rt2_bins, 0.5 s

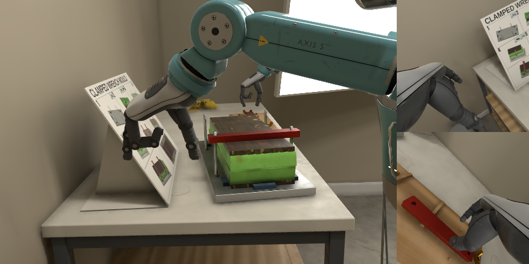R 558 -591 879, 0 0 -100, 98 18 0, 25, tips 15 19 124, 16 74 125, 6 44 74. L 610 447 977, 6 -33 -94, -99 -14 -1, 62, tips 15 5 124, 15 -99 125, 6 -43 74. Base. Camera 426 947 1136, 23 -94 -24, -97 -22 -5

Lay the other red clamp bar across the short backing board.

0 123 142 93 128 128 123 188 128 128 128 128 128 128 128 128 128 128 128 128 128 128 128 92 128 128 128 128 128 128 128 128 128 128 128 128
